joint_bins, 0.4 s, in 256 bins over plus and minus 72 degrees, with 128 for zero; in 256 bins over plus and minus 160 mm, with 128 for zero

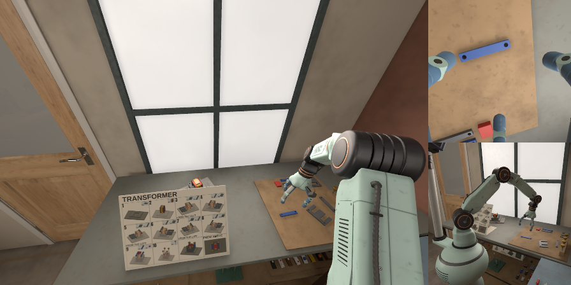R joints 32 40 87 11 61 -88, 461 -245 113, -8 21 -97, 65 75 11, 108, tips 0 -62 147, 53 31 147, -54 31 146. Torso joints 321. Base. Camera 57 198 734, 84 -11 -53, -13 -99 0

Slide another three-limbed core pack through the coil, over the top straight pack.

143 135 122 126 128 113 195 128 128 128 128 128 128 128 128 128 128 128 128 128
